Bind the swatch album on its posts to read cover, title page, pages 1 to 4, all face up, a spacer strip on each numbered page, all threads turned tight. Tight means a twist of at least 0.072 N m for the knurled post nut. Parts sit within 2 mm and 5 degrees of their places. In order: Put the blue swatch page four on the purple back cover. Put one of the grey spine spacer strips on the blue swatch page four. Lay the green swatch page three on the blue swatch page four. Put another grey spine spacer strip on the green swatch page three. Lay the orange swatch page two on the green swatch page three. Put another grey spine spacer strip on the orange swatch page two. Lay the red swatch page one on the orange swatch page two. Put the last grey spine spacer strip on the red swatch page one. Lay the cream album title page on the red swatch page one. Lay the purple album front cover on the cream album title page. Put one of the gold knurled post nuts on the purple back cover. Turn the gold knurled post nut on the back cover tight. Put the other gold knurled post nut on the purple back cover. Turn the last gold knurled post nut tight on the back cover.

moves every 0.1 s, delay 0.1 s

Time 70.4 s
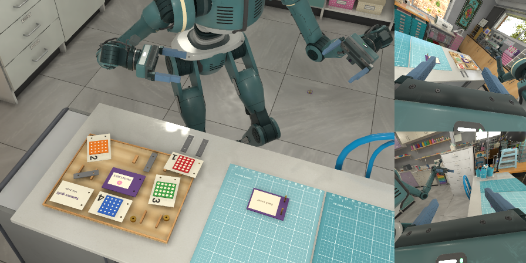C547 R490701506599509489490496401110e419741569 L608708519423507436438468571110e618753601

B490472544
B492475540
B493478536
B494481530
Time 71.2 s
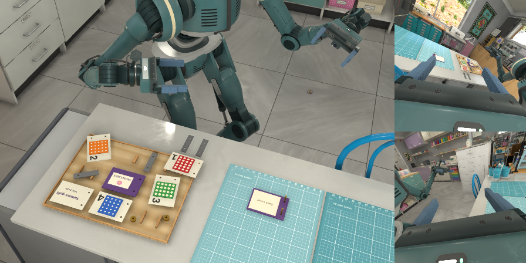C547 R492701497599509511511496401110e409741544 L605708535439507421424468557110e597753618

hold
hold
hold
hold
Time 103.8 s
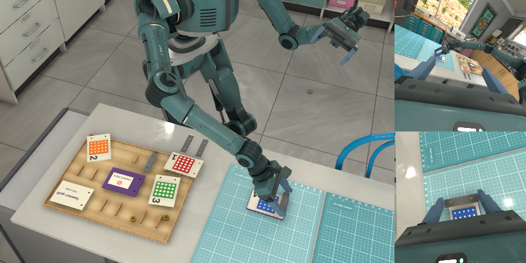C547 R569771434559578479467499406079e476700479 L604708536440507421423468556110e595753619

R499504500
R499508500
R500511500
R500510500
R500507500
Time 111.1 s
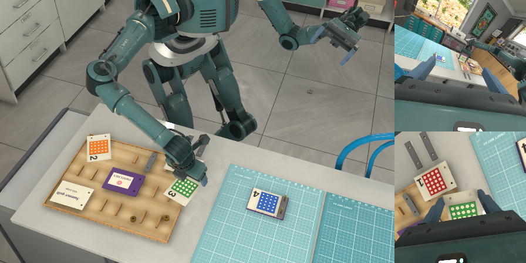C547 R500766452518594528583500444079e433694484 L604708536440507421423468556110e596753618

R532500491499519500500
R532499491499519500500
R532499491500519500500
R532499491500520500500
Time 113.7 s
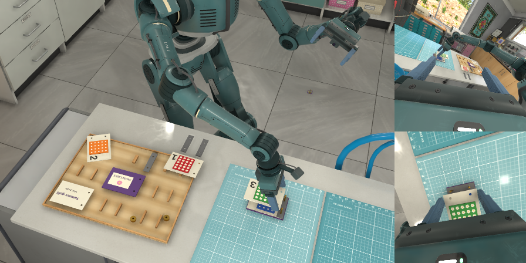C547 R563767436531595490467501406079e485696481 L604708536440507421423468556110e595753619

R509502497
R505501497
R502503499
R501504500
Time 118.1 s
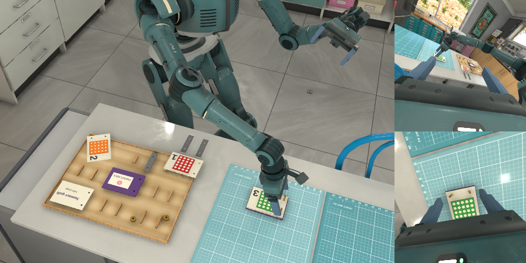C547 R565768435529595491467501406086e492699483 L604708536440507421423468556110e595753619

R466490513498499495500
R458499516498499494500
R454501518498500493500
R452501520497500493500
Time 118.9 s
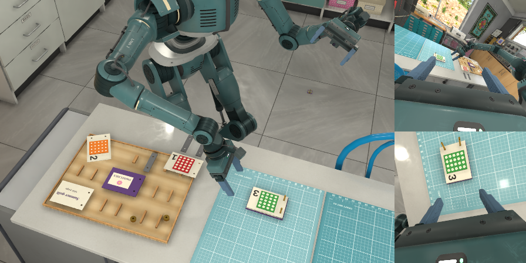C547 R529764449546587485468501405086e440691481 L604708536440507421423468556110e595753619

R451502521498499493500
R450502520498499493500
R450502520497499493500
R451502520497499493500
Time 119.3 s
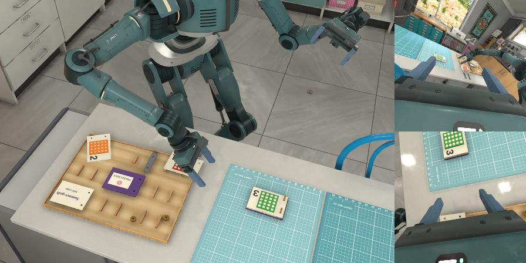C547 R508765457556581482469501405086e416692494 L604708536440507421423468556110e595753619

R450502521498499493500
R450502521498499492500e464497549 Le500500501
R451502520498499492500e468501553
R452503520498499493500e473507555
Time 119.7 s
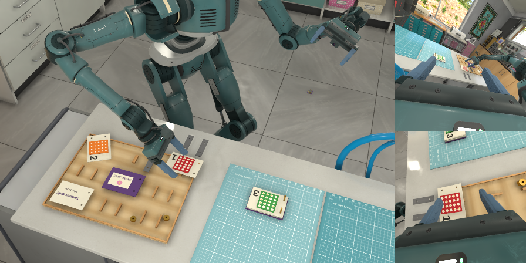C547 R486765466564574480470501405086e398690513 L604708536440507421423468556110e595753619

R452506521498499493500
R458507519498499493500
R469507514498499494500
R480506509498499497500
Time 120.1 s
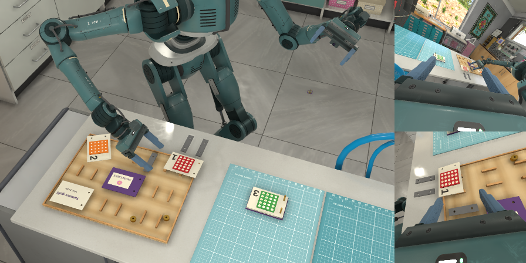C547 R466768474572565478470501405086e388697541 L604708536440507421423468556110e595753619

R489504505499499498500
R495502502
hold
hold
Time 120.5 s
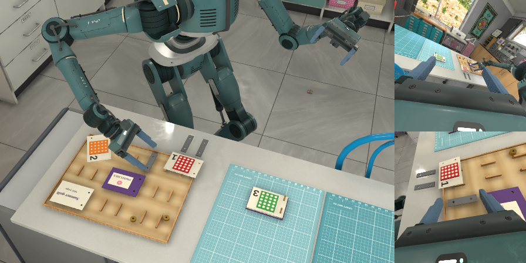C547 R463769475574564478471500404086e388699544 L604708536440507421423468556110e595753619

hold
R502503499
R504507498
R504510498
R503511499
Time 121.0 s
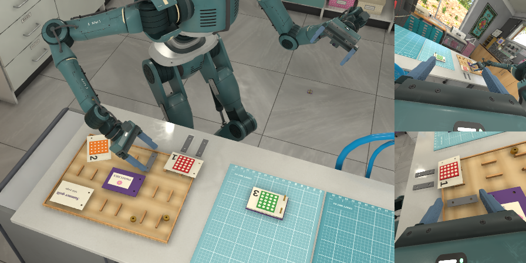C547 R464771475574564478471500404086e388700543 L604708536440507421423468556110e595753619

R501509499
R501505500500501500500
hold
hold
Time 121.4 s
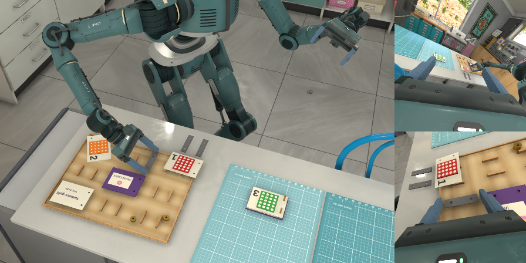C547 R465774474573564477470500405086e388701541 L604708536440507421423468556110e595753619

hold
R500500500500500500486
hold
hold
hold
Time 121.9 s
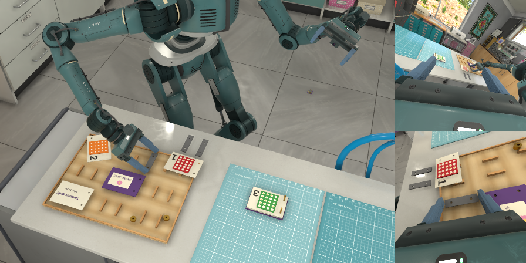C547 R465774475573564477470500405080e388701541 L604708536440507421423468556110e595753619

hold
hold
R500494499
R501487499
R510480496
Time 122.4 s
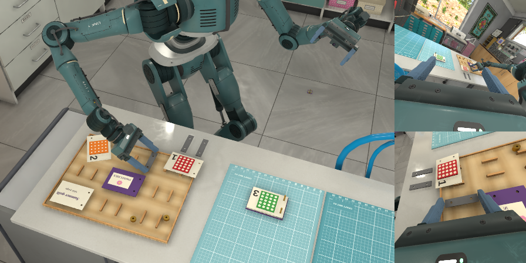C547 R465773474573564477470500405079e388701542 L604708536440507421423468556110e595753619

R521477491
R535484485
R544493481e513490453
R549499479500501501500e520490445
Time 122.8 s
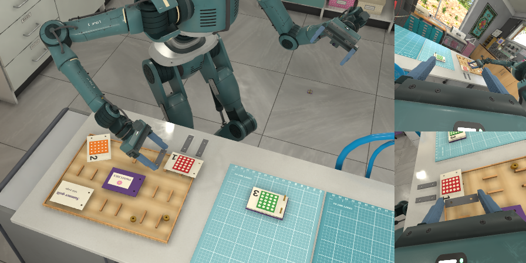C547 R476765470573564478470501405079e389695534 L604708536440507421423468556110e595753619

R550500478e525491445
R550500479499501500500
R550499479
R549500480500501500500
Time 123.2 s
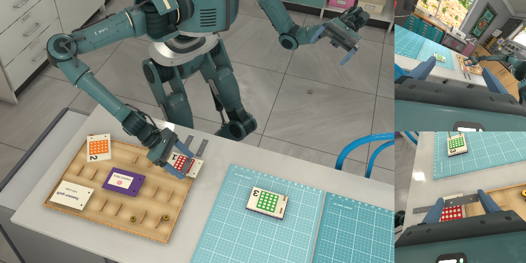C547 R497765462573564477470500405079e400692511 L604708536440507421423468556110e595753619

R549499480
R549499479500502500500
R549499478
R549499479
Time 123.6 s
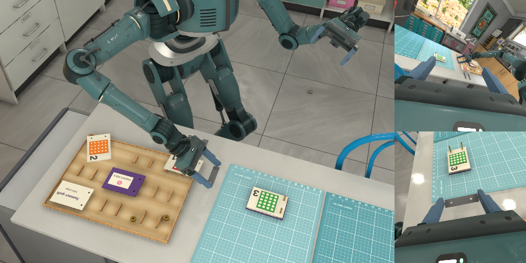C547 R518765454573564476469501405079e416692494 L604708536440507421423468556110e595753619

R549499479500501500500
R549499479
R548499479500501500500e548502481
R548499480e550501484
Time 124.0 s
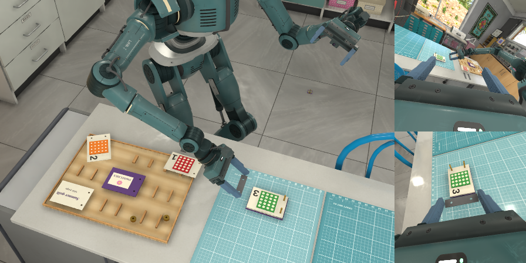C547 R540764445573564476468501405079e435694483 L604708536440507421423468556110e595753619

R548499479e550505488
R548501480500501500500e548509493
R545503481
R537504484
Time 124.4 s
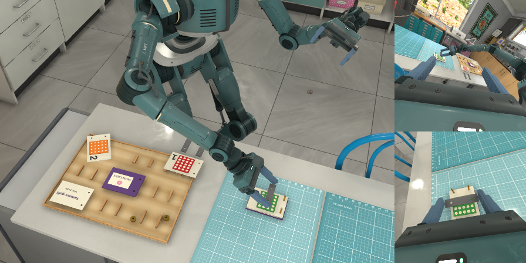C547 R561765437572565476467501406079e456696478 L604708536440507421423468556110e595753619

R528504487
R516503492
R508502496
R503501498
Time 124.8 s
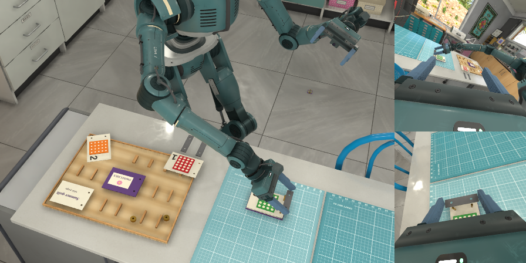C547 R572766433572565475467501406079e470702479 L604708536440507421423468556110e595753619

hold
hold
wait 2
R495500502
R491500504
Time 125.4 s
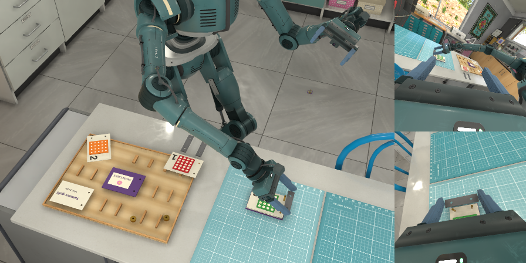C547 R572766433572565475467501406079e470702479 L604708536440507421423468556110e595753619

R491500504501500500500
R494501503
R497503502
R499505500
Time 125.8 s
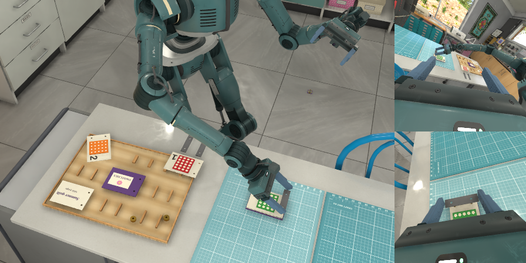C547 R569766434572565476467501406079e467701478 L604708536440507421423468556110e595753619

R500507500
R500507500
R500506500
R500504500
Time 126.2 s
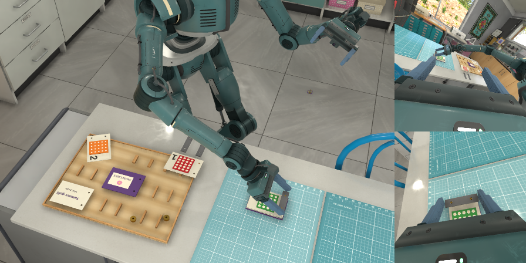C547 R568769434572565476467501406079e467703479 L604708536440507421423468556110e595753619

hold
hold
R500502501
R501501501
R501500501
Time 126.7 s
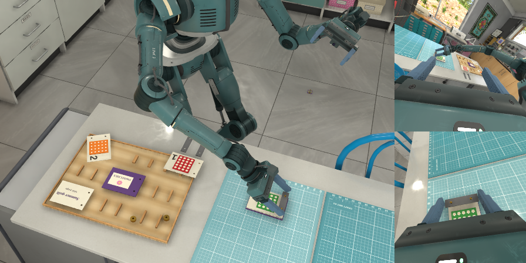C547 R568769434572564475467501406079e467703479 L604708536440507421423469556110e595753619

hold
R500501500
R500502500
hold
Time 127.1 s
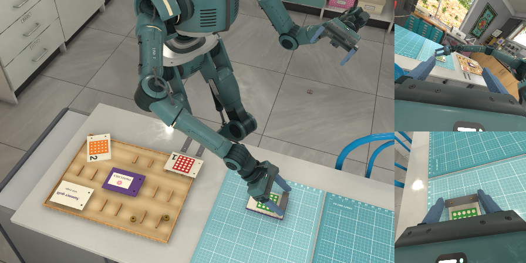C547 R569769434572565476467501406079e468703479 L604708536440507421423468556110e595753619

R500501500
hold
hold
R500499500
R501499500
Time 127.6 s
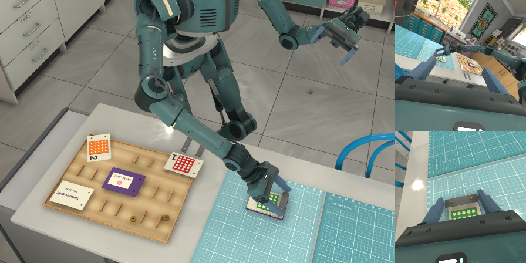C547 R569770434572565476467501406079e468704479 L604708536440507421423468556110e595753619

hold
hold
R500501500
R500502500
hold
